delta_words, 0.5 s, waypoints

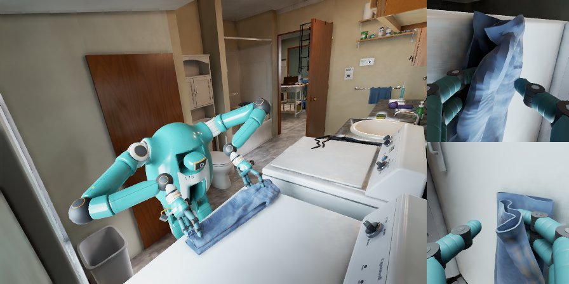R -124 550 558, 50 68 -53, -47 73 50, 38, tips 0 -28 146, 12 26 147, -12 27 147. L 161 551 825, 51 69 -52, 47 -73 -51, 38, tips 0 28 145, 12 -27 146, -12 -27 146. Base. Camera 598, -4 34 94, 99 11 0

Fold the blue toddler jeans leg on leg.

R left 1 up 3 away 2 tipaway 2 tipleft 2 close 1t500500500i500499500m500500500 L left 1 up 2 away 1 tipaway 2 tipleft 2 close 2t500499500m500500500 B500500500
